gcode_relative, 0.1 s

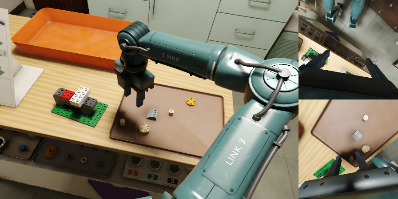R 458 -267 95, 0 0 -100, -84 -54 0, 44. L 332 119 217, 0 0 -100, 0 100 0, 110. Base. Camera 57 -202 589, 61 -17 -78, -19 -98 7

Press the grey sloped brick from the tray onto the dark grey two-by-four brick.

T1 G91 G1 X-2.3 Y-9.1 Z-2.4 A-0.2 B0.0 C-6.4 S44.4
